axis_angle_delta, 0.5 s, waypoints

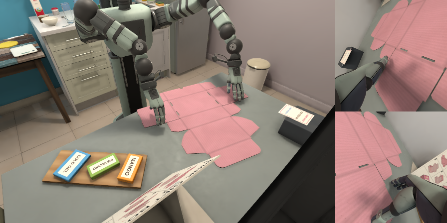R 597 -94 851, -7 -9 -99, 100 6 -8, 81, tips 13 -10 103, 18 89 104, 3 90 105, -11 90 102. L 597 304 844, -23 7 -97, -93 27 25, 25, tips 46 -87 62, 23 -121 81, 3 -128 86, -15 -121 81. Base. Camera 1153 -326 1379, -68 35 -65, 47 88 -3

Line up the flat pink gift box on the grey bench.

right position: -1.1 0.3 -1.8; rotation: -0.04 0.06 1.00 1.8
left position: -2.2 -0.9 -2.2; rotation: 0.01 0.06 1.00 1.9; gripper: 2.5; thumb: 0.0 0.0 -0.1; index: 0.0 0.2 0.2; middle: 0.1 -0.1 -0.1; ring: 0.0 0.0 0.0
base: 0.0 0.0 0.0
